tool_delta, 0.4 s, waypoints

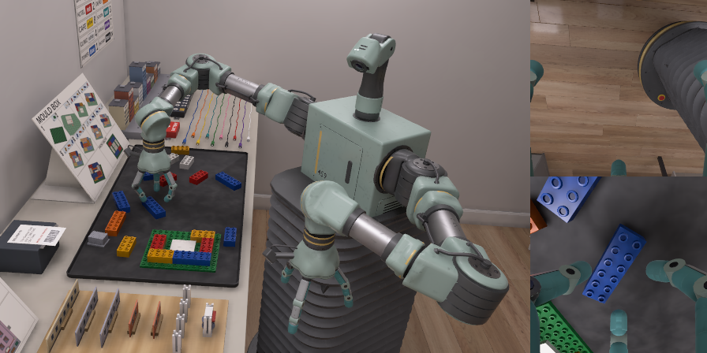R -263 786 1284, 1 100 0, 80 -1 59, 59, tips 0 -37 146, 33 19 146, -32 19 146. L 144 710 783, 0 100 0, -56 0 83, 142, tips 0 82 147, 71 -41 147, -71 -41 147. Base. Camera 843, 4 48 88, 100 -8 0

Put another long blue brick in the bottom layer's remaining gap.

R500500530500500500500t500500500i500500500m500500500 L500500500500500500500 B500500500
